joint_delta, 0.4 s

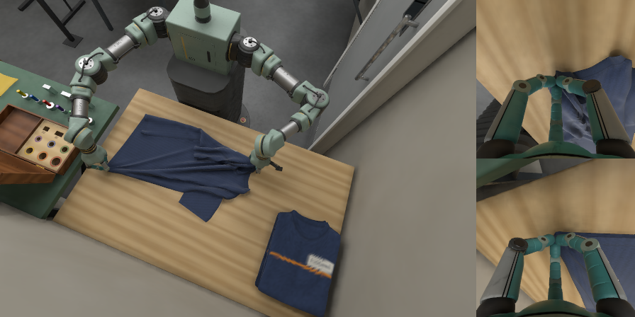R joints 91 25 -100 51 -112 81 49, 712 -242 821, 26 2 -97, -69 71 -17, 2, tips 0 -10 144, 8 4 143, -8 3 143. L joints 93 71 -90 103 -125 112 11, 444 428 860, 0 0 -100, 97 26 0, 2, tips 0 10 145, 8 -4 144, -9 -3 144. Torso joints 255. Base. Camera 774 414 1822, -32 -8 -94, -36 93 4

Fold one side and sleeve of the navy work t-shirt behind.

R500500500500500500500498t500506497i492496496m508496496 L485507500504501482505498t500494497i491504495m511503495 B500500500
